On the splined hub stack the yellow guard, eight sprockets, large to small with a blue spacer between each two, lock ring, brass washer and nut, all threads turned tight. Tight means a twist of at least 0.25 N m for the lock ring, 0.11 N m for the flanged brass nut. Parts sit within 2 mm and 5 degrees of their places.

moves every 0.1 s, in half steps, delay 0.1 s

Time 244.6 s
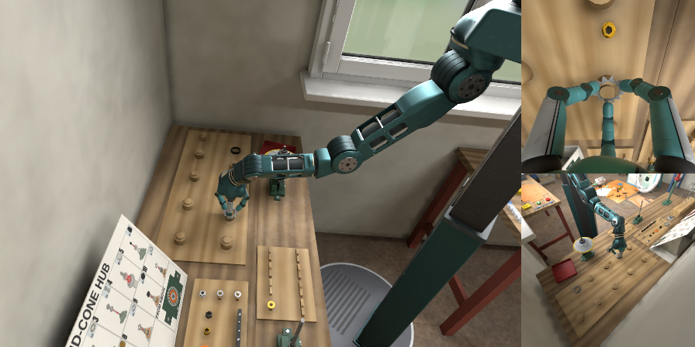C541 R498716452499600499584500445037t500476652i525514653m476514653e577642447

hold
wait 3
R501492502
R503478503
R507458506
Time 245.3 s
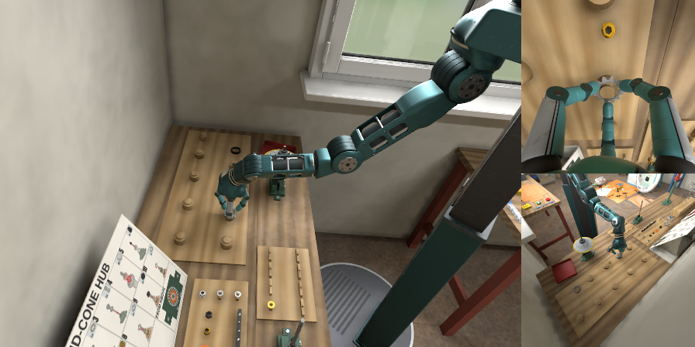C541 R498715453499600500584500445037t500476652i525514653m476514653e578643447

R513444510500502500500
R525428525500504500500
R541422540499508498500
R552424553499510498500
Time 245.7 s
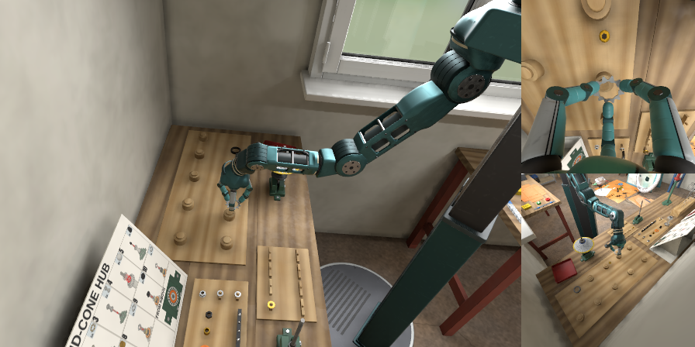C541 R502702456499600500583501444037t500476652i525514653m476514653e584648449

R558428555501510497500
R559428559501512497500
R559428559500514500500
R560430561499514498500
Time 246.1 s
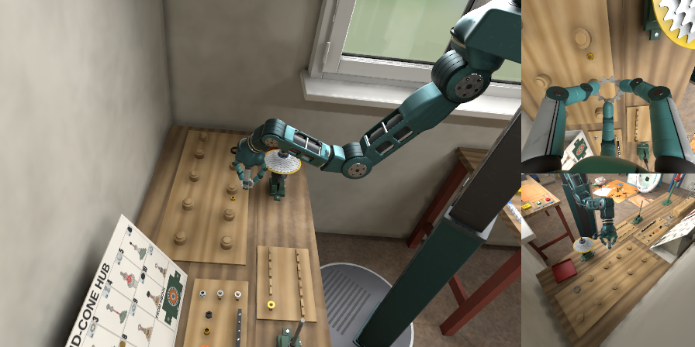C541 R512689466499600500579501438037t500476652i525514653m476514653e589651452

R560430561501514497500
R560430561501514497500
R560434561499516498500
R564444565499518498500
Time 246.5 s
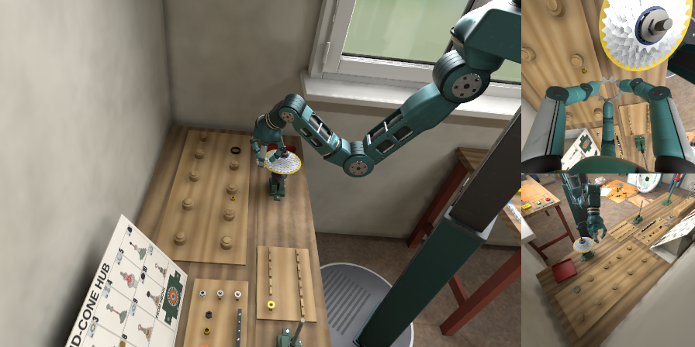C541 R524675478499600500572501431037t500476652i525514653m476514653e593652456

R567462568501520497500
R562496562501520497500
R549524550499516498500
R529538532499510498500
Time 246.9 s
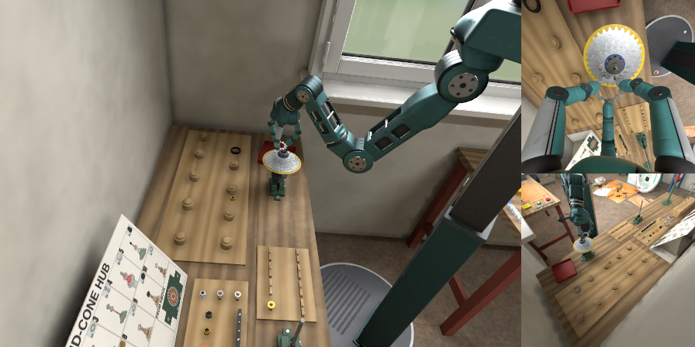C541 R538667491499600500562500422037t500476652i525514653m476514653e596653462

R512538515
R503528503
R500516500
hold
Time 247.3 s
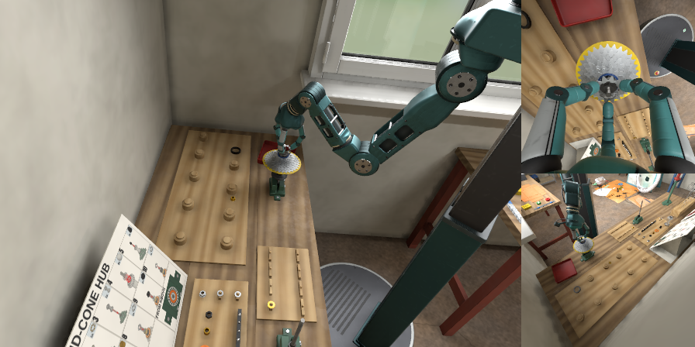C541 R542675495500600499559500419037t500476652i525514653m476514653e602656462

hold
hold
R500500500
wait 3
R501502502494500502500
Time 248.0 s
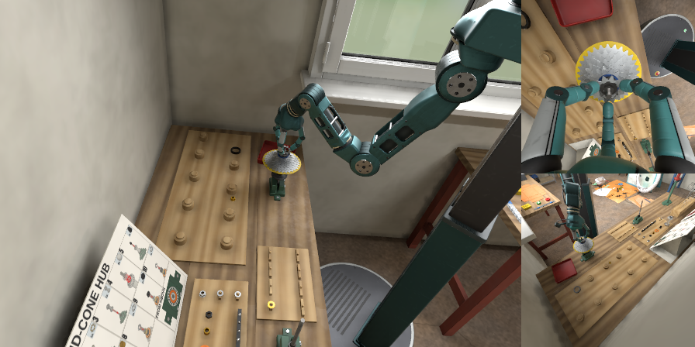C541 R542675495500600500559500419037t500476652i525514653m476514653e602656462

R502506506482500505500
R504510509476498505500
R503510507482498505500
R501508502493500503500
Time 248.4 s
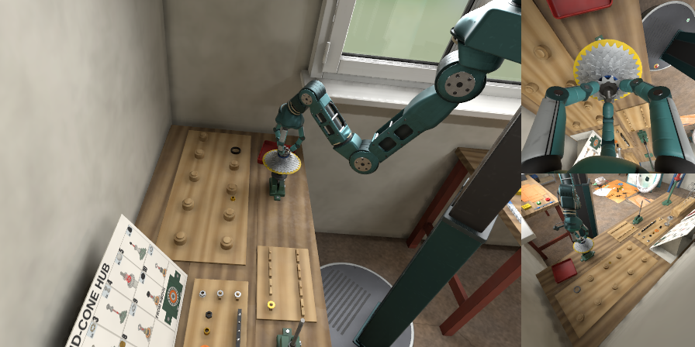C541 R542677496497599487560491420037t500476652i525514653m476514653e602656465

R499506498
R499502496
R498502494504500499500
R498500494506500498500
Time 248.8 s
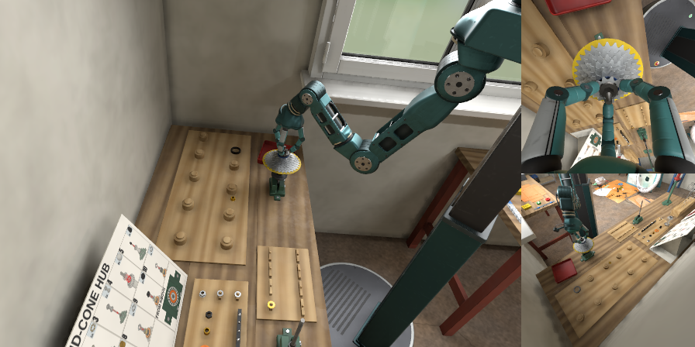C541 R542677496497599487559492420037t500476652i525514653m476514653e603656465

R499500496509500496500
R499500496512500493500
R499500496514500492500
R499502496513500495500
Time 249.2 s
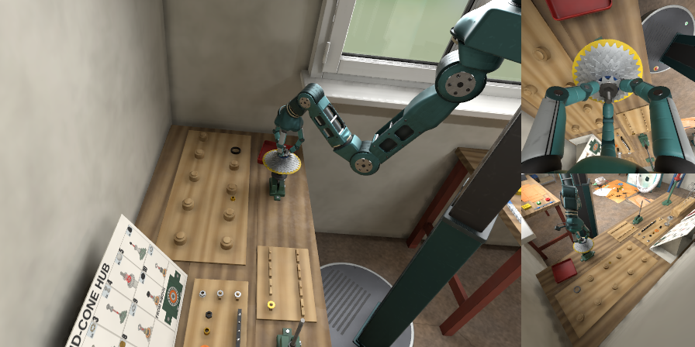C541 R542678495500600494559495419037t500476652i525514653m476514653e602656463

R499506498509500496500
R500508500
R501510502
R501510502
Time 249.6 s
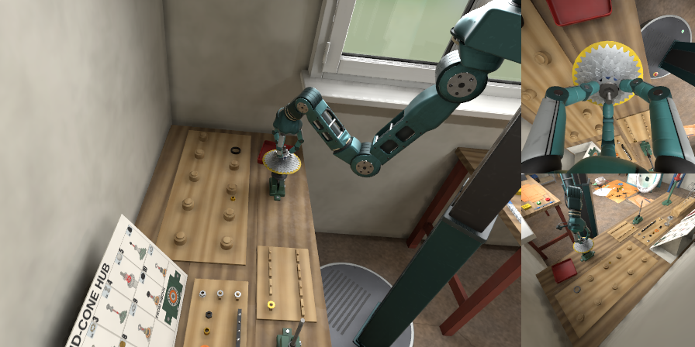C541 R541679495502600499559498419037t500476652i525514653m476514653e602656461

R500508500
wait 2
Rt500512495i481489491
Rt500504499i488493496m511493496
Rt500484505i508505504m491505504
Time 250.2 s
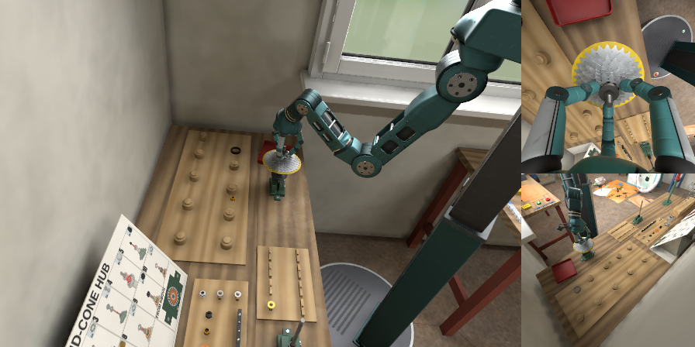C541 R541680495502600499559498419037t500476652i525514653m476514653e603656461

Rt500460506i529517505m469518505
Rt500445501i539523502m460523502
Rt500461498i537521498m463521498
Rt500477495i526515494m474515494
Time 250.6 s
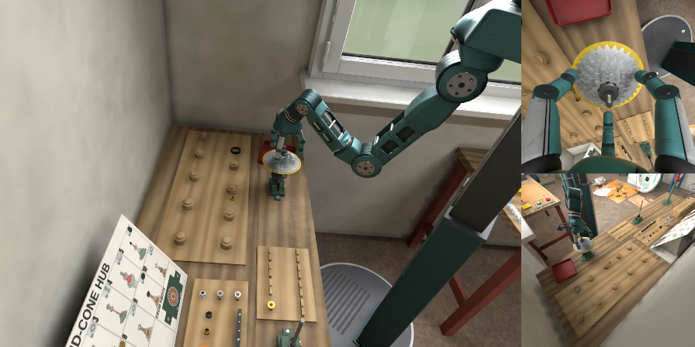C541 R541680495502600499559498419124t500426656i559534657m441534657e603657461

hold
Rt500494498
Rt500496499i502501499
Rt500497499
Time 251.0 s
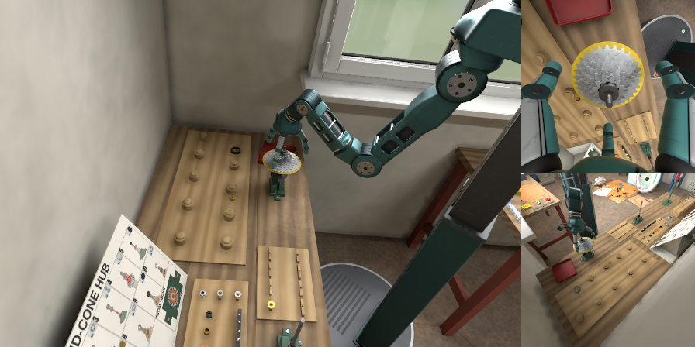C541 R541680495502600499559498419148t500416653i573542653m427542652e603657461

R500498500t500504500i498499500m502499500
R500488500501500502500t500513500i493496500m507496500
R500474500502500506500i490494500m511494500
R500456500t500510500i490494500m510494500
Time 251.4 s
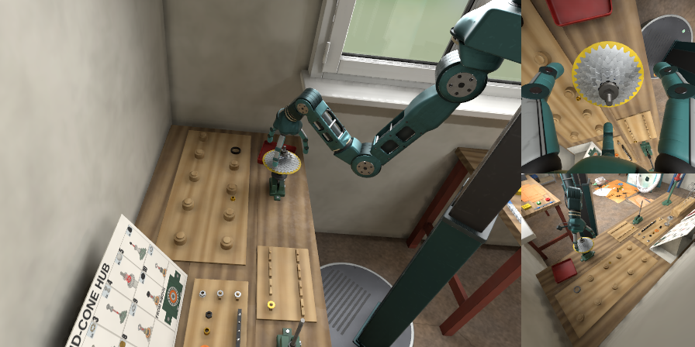C541 R541678495501600500559500419135t500426653i566538653m434538653e603656461

R502444499t500506500i491495500m510494500
R501446502t500505500i491495500m510494500
R501458502t500504500i491495500m510494500
R501474502t500506500i491495500m510494500
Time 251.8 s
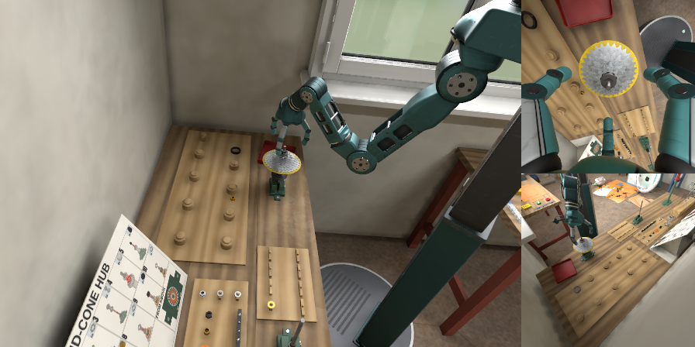C541 R542667495500600500559500419112t500433653i555532653m446531653e598654463

R500486500t500507500i491495500m510494500
Rt500508500i490494500m510494500
R500498500t500508499i490494499m510494499
Rt500508499i490494497m510494494
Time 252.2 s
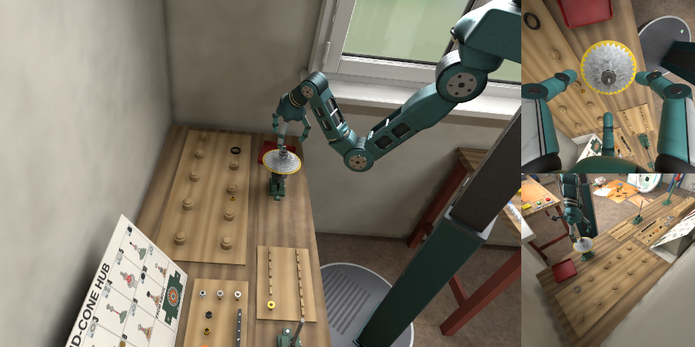C541 R542665495500600500559500419088t500442653i544525653m458524652e597653464

Rt500509500i490494492m510494490
Rt500508500i490494488m510494486
Rt500511497i495497493m504498493
Rt500512492i496498493m503498494
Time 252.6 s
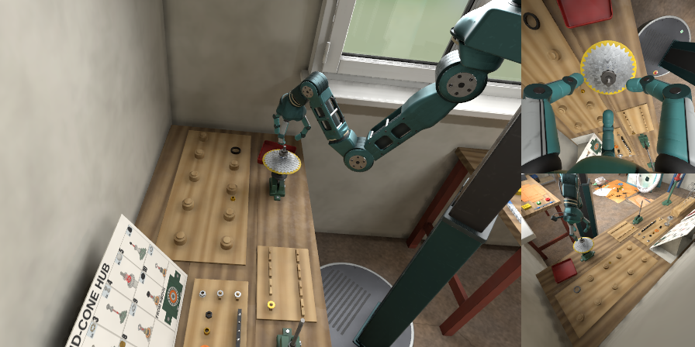C541 R542665495500600500559500419062t500453652i531518642m470517639e597653464

Rt500511489i497498495
Rt500508491
Rt500504494 B501500501
Rt500503496 B510500500
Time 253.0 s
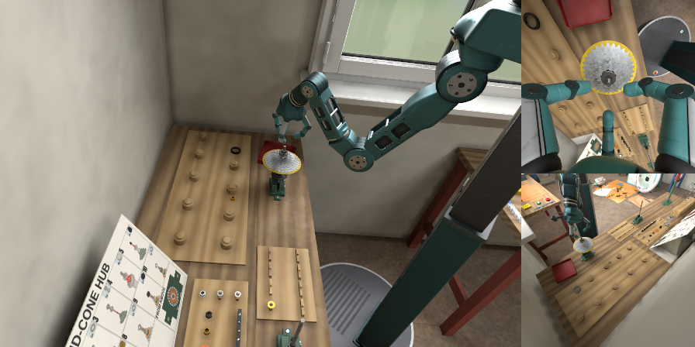C541 R541665495500600500559500419050t500465640i528516637m472516637e596653464

Rt500502499i499499499m501499499 B525500499
Rt500502502i495497498m505497498 B541499493
Rt500500499i501500500m500500501 B552499487
Rt500500498m499501501 B556498488
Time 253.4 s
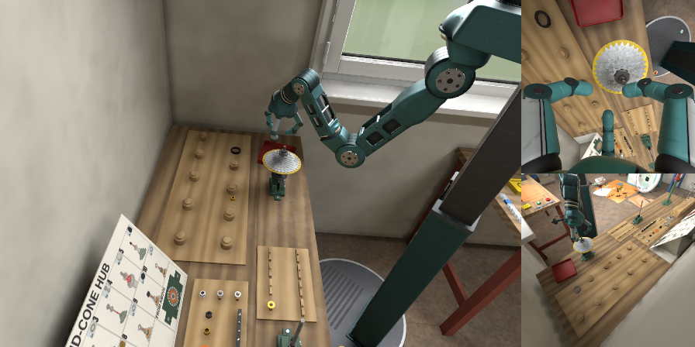C541 R530665502500600500561501420045t500467640i526515636m474515636e585653472

Rt500500497 B554498489
B545498490
B531498493
B514498494
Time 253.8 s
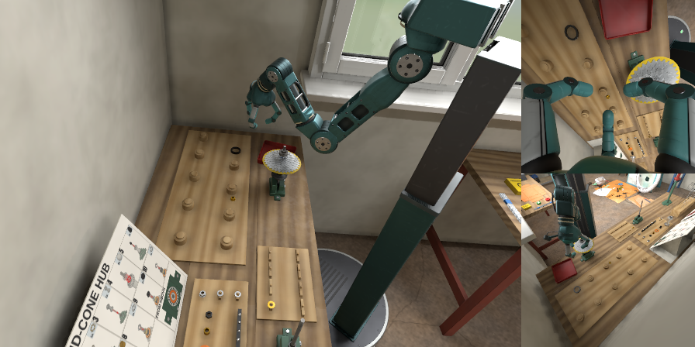C541 R515666517500600500560500420049t500467637i528516637m472516637e571653485

hold
hold
hold
hold
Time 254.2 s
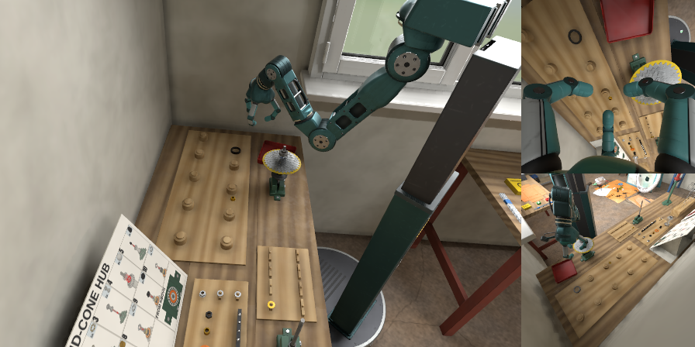C541 R517665518500600500559500419049t500467637i528516637m472516637e571653486

hold
hold
hold
hold
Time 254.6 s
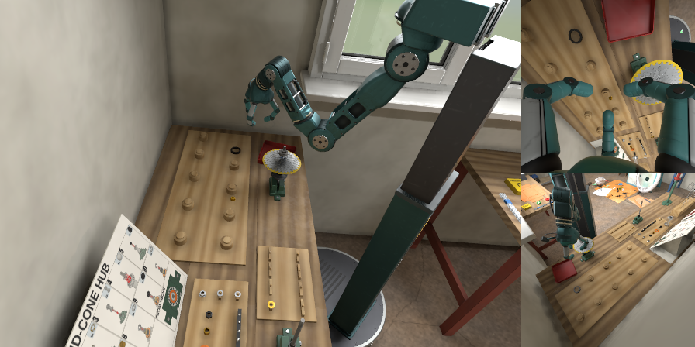C541 R516666518500600500559500419049t500467637i528516637m472516637e571653486

hold
hold
R495510508500502500500 B500500500
R491522516500504500500
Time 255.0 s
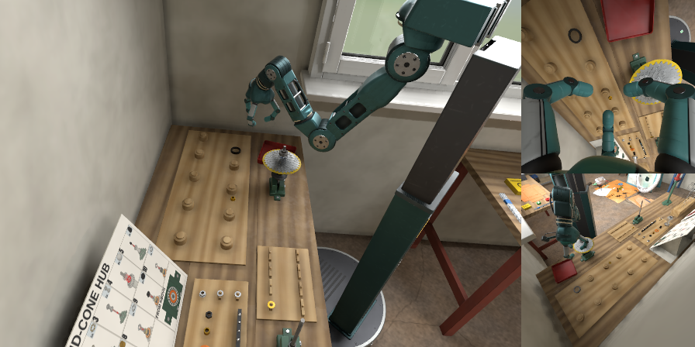C541 R515666518500600500559500419049t500467637i528516637m472516637e571653486

R487538527500506500500
R480548536500508500500
R475560546500512500500
R469570553501514502500
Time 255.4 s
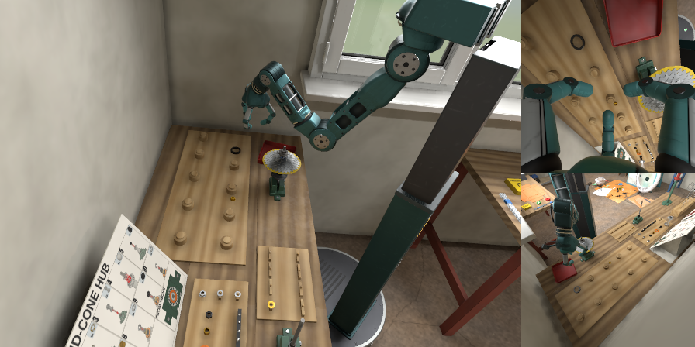C541 R512676525501600500554499416049t500467637i528516637m472516637e572653488

R468576555501512502500
R468576557501512502500
R470574556501512502500
R470572555503512501500
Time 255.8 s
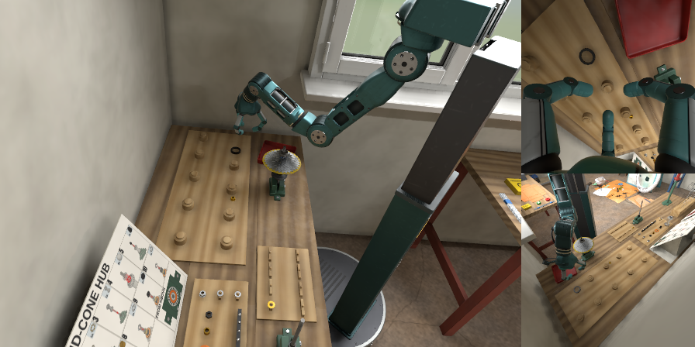C541 R505691537501600499546499411049t500467637i528516637m472516637e569651492

R472568549503510501500
R474558544501508502500
R481544535501506502500
R486530525501506502500
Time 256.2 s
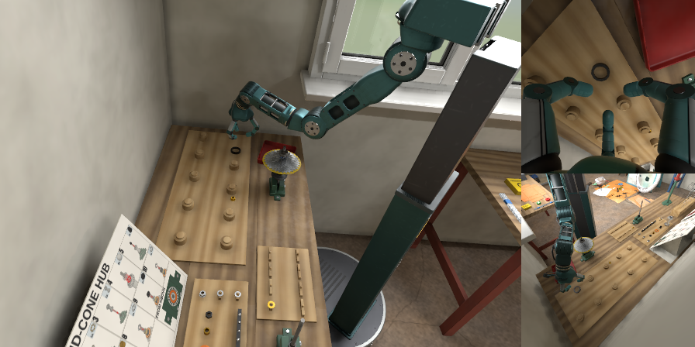C541 R500703545501600499541499409049t500467637i528516637m472516637e565648496

R492518514
R495508508503502501500
R497504503
hold
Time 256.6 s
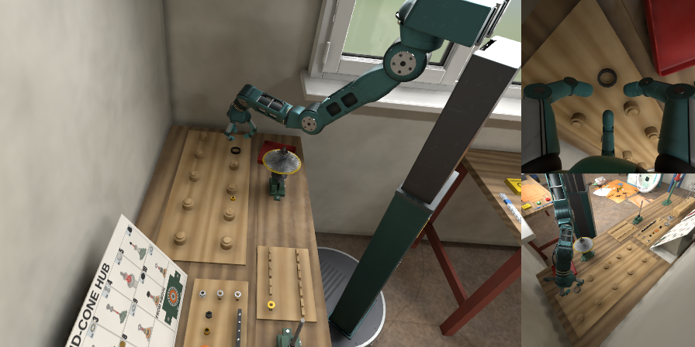C541 R499706548500600500539500408049t500467637i528516637m472516637e562645498

hold
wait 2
R499512498
R499526498
R497542499500498500500
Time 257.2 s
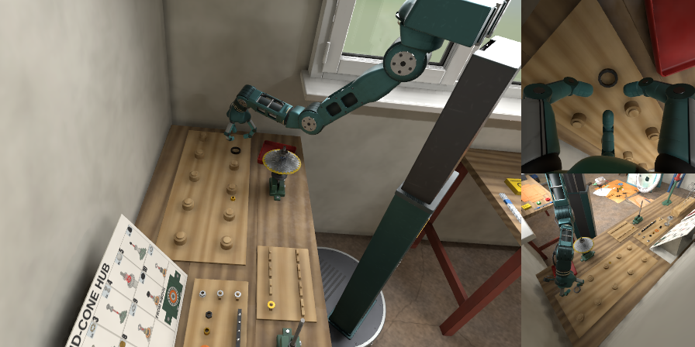C541 R499708548500600500539500408049t500467637i528516637m472516637e562645498

R496552500
R497560499
R499560498
R499550498
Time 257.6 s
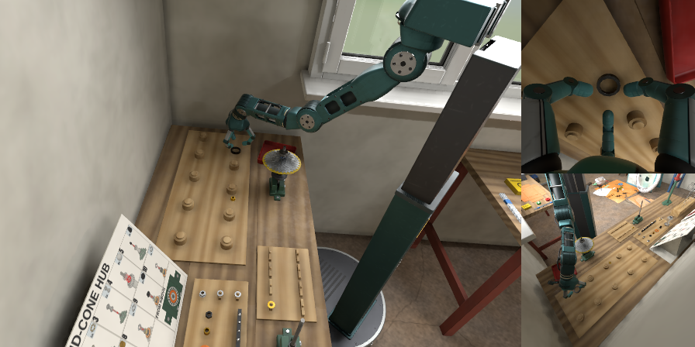C541 R498719547501600500540500408049t500467637i528516637m472516637e559643500

R499536498
R500520500
R500510500
hold
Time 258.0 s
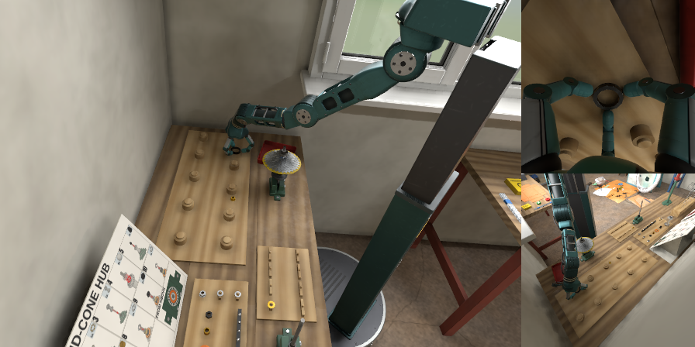C541 R498726547500600500540500408049t500467637i528516637m472516637e557640501

hold
hold
Rt500505500i495497500m504497500
Rt500511500i490494500m509495500
Rt500501499i498499499m501499499
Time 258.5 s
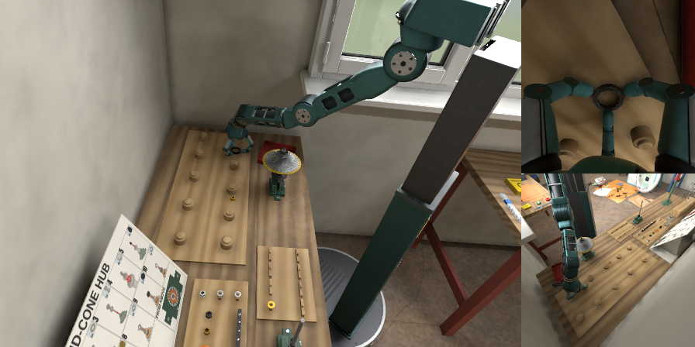C541 R498726547500600500540500408045t500470637i527515637m474515637e557640501

Rt500504497i494497496m506497496
Rt500506495i490494493m509495493
Rm509495495
Rt500507497m509495495
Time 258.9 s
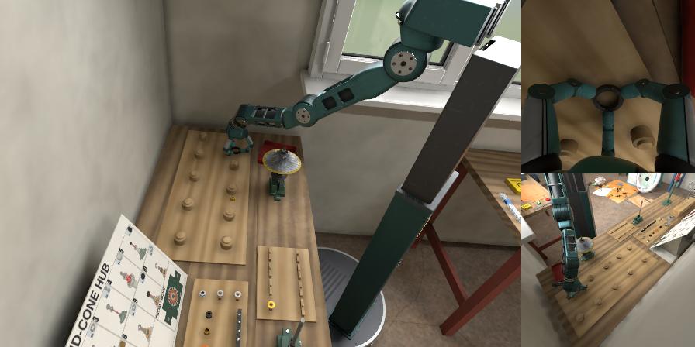C541 R498726547500600500540500408039t500472636i524514636m476514635e557640501

Ri490494495m510494496
hold
hold
R500490500t500506497i492495496m508495496
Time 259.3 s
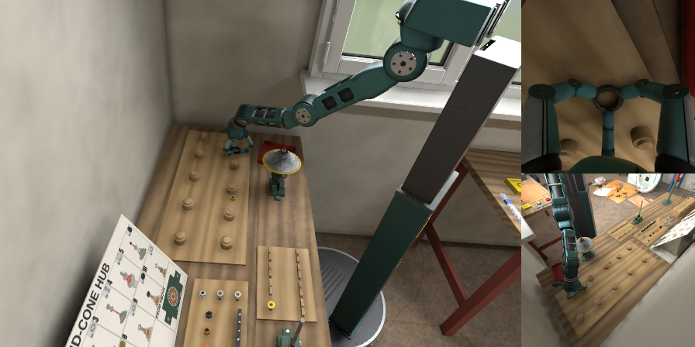C541 R498726547500600500540500408039t500472636i524514636m476514636e557640501

R500476500t500505498i494496497m506496497
R500456500
R502436499
R500412500500498500500
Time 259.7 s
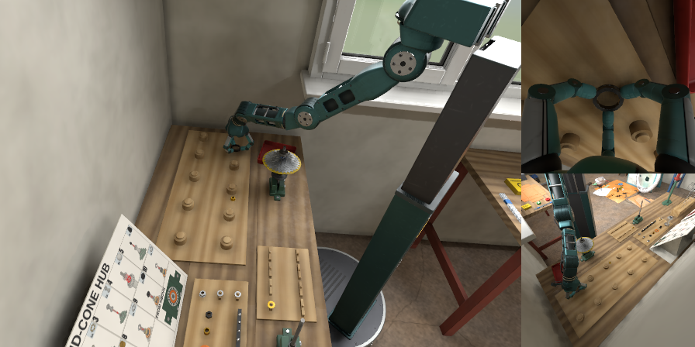C541 R498719547500600500540500408039t500472636i524514636m476514636e561644499

R500394500i492495496m508495496
R500384500500496500500t500506497i491495496
R502384499497494499500t500507496i490494495m510494494
R503384501497492499500
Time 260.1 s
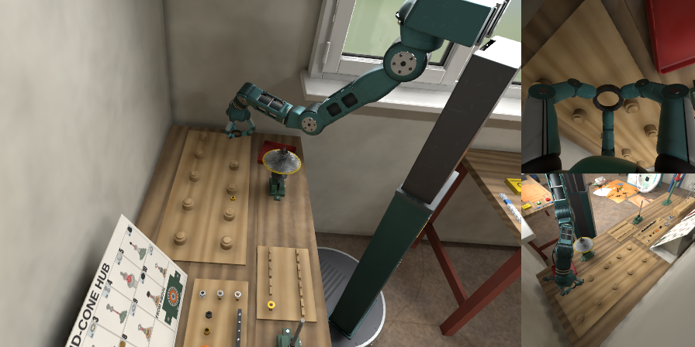C541 R498698547499600501542501409039t500472636i524514636m476514636e563646498

R501384502499492498500
R501394502499494498500m509494495
R500408500499496498500
R498430501
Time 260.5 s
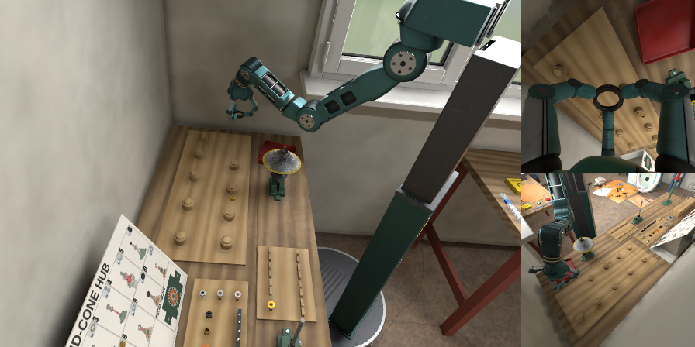C541 R498675547500600500546500411039t500472636i524514636m476514636e559642501

R498450501500498500500t500506497i492495496m508495496
R500470500t500504498i494496497m506496497
R501484502500498500500
R500492500
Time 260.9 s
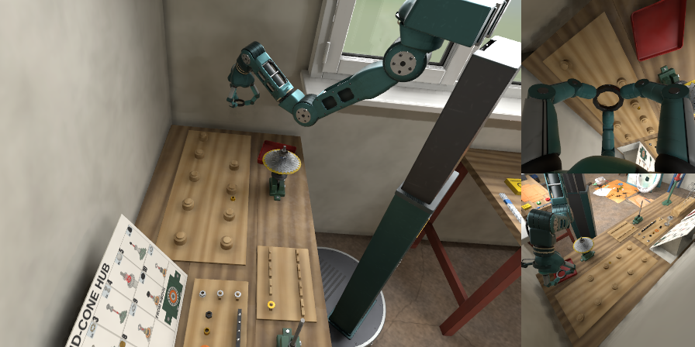C541 R498666547499600500547501412039t500472636i524514636m476514636e557640502

Rt500505498m506496497
R500500500
hold
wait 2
B497500500
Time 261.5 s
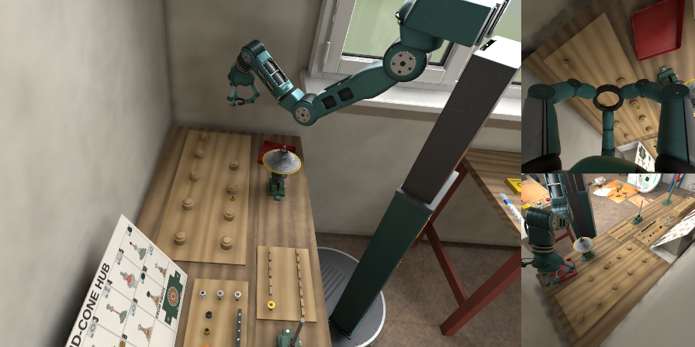C541 R498665547499600500548500412039t500472636i524514636m476514636e557640502

B488500500
B475500500
R505494496500500500500 B461500500
R508492493 B450500499
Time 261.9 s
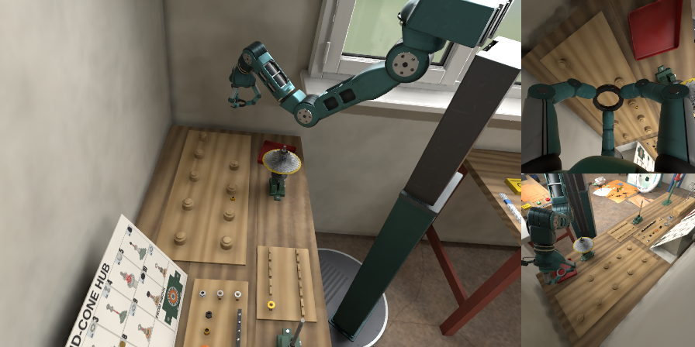C541 R502666543500600500548500412039t500472636i524514636m476514636e563640496

B442500499
B436500500
B433500500
B434500500
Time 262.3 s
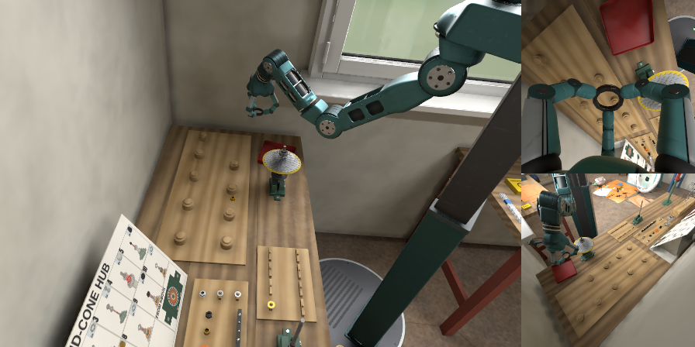C541 R519665529500600500548500412039t500472636i524514636m476514636e577639484

B438500500
B444500501
B453500501
B465500500
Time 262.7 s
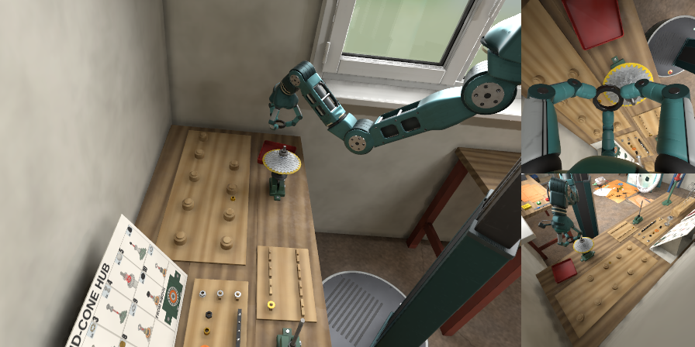C541 R540665509500600500548500412039t500472636i524514636m476514636e600640463

B479500500
hold
hold
hold
